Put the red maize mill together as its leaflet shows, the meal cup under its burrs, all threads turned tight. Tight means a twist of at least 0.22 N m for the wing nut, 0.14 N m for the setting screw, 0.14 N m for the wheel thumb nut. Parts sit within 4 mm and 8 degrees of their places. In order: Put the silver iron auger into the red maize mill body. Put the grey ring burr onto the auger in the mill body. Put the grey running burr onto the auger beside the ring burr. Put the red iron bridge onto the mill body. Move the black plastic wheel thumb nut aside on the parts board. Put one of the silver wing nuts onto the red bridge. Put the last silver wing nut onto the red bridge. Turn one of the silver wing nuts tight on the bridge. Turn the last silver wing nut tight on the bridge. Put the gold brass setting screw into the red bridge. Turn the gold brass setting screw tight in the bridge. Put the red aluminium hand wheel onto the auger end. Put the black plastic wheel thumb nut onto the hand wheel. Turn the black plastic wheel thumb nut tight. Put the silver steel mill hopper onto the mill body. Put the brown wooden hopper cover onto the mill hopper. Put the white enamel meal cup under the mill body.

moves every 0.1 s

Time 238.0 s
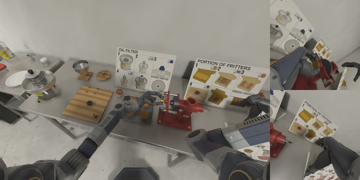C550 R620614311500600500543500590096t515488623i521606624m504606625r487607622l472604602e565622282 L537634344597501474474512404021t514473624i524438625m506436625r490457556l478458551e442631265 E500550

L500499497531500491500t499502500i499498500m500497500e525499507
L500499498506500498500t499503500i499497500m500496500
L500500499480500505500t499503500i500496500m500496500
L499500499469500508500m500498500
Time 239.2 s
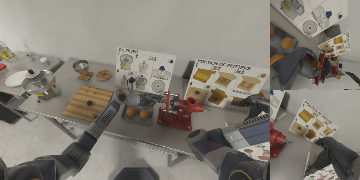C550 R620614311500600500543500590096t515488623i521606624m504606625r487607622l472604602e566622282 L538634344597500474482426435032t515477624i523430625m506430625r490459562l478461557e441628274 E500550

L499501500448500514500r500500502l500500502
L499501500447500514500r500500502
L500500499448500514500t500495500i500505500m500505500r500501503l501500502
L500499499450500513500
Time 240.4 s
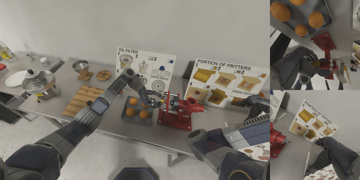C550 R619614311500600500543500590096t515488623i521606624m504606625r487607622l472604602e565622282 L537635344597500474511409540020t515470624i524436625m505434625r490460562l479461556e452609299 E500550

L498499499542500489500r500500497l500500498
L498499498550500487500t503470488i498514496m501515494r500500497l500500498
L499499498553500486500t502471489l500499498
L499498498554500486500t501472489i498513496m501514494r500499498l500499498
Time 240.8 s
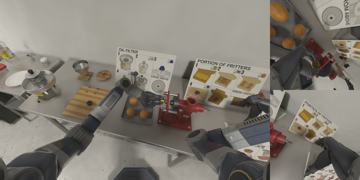C550 R620614311500600500543500590096t515488623i521606624m504606625r487607622l472604602e566622282 L538634344597500474492404471020t516471624i524437625m506435625r491460558l479460553e443623284 E500550

L499498499552500486500t501475491i497512496m500513495l500499498
L499498499546500488500t501478493i497510497m500511496
L499498498540499489500t501480493i498509497m500510496r499499499l500499499
L499498498537499490500t501482494i498508497m500509496
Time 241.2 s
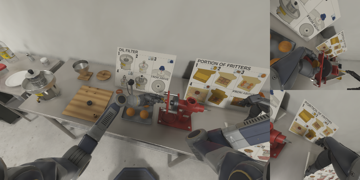C550 R620614311500600500543500590096t515488623i521606624m504606625r487607622l472604602e565622282 L537634344597500474478448418020t515471624i524437625m506434625r490459557l478459551e443631267 E500550

L499498498534500491500m500510496r499499499
L499499499532500491500t501480493i498510497m500512495r500498499
L499499499531500491500t502478493i498511497r500499500
L499499499533500491500t501490498i499504499m500505499
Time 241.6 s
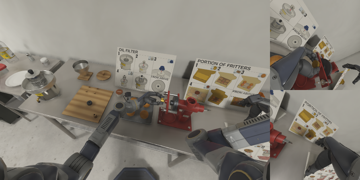C550 R620614311500600500543500590096t515488623i521606624m504606625r487607622l472604602e565622282 L538634344597500474474490404021t514471624i524437625m506434625r490457556l478458551e445632263 E500550

L499499499535500491500t501500500i500499500m500499500r500501500e518498506
L499499498534499491500t500501500i500497500m500497500r500501500e523497509
L499499498512499497500t499502499i500496500m500496500
L499500499484500504500t499503499i500496500m500496500
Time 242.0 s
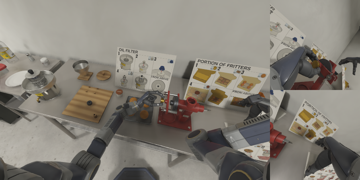C550 R620614311500600500543500590096t515488623i521606624m504606625r487607622l472604602e565622282 L537634343597500474476537410025t515474624i523435625m506432625r490458556l478458551e452632264 E500550

L499499499470500508500m500499500
L499499499467500509500t500502500r500500501l500500501
L499499500467500509500i500499500r500501504l501502503
L499499500467500508500i500499500l501502505
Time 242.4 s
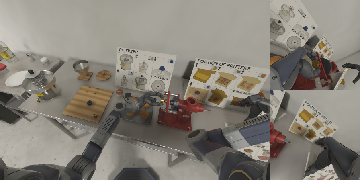C550 R620614311500600500543500590096t515488623i521606624m504606625r487607622l472604602e565622282 L538634343597500474474493404031t515476624i523431625m506430625r490459557l478459552e448633261 E500550

L499498501466499508500m500499500r500501506l500501503
L499499500463500510500i500499500l500500502e502496516
L499500500462500510500r500500504l500500502
L500500500458500511500r500500502e509489529
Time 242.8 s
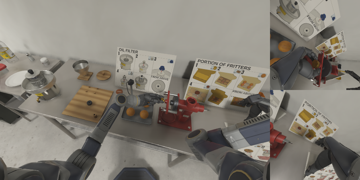C550 R620614311500600500543500590096t515488623i521606624m504606625r487607622l472604602e565622282 L537634344597500474480436426032t514477624i523430625m506429625r490460564l478460556e448631267 E500550

L500501500451500513500r500500502l500500502
L499501500447500514500l500500502
L499500500447500514500m500501500
L499499499449500513500t501496500i500504500m500504500
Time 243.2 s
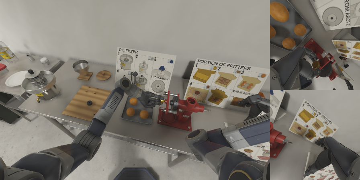C550 R620614311500600500543500590096t515488623i521606624m504606625r487607622l472604602e565622282 L537635344597500475498400492032t514477624i524430625m506429625r490460566l478460559e453622285 E500550

L499499498452501513500m500504500
L499499498472501507500i500504500m500504500
L500498499510500497500t500497500i500504500m500504500
L500498499538500490500t500501500i500502500m500501500
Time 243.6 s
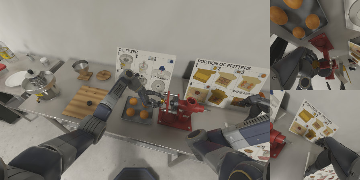C550 R619615311500600500543500590096t515488623i521606624m504606625r487607622l472604602e565622281 L537635344597500475507403525025t515474624i524435625m506433625r490460566l478460559e456615292 E500550

L499498498550500487500t501488497i499505499m500506498r500500499l501500499
L499498498553500486500t502476492i499510497m500512495r500500497l501500497
L499498499553500486500t503469488i498514495m499515493e486525456
L499498499551500486500i498515494r500500497l501500498
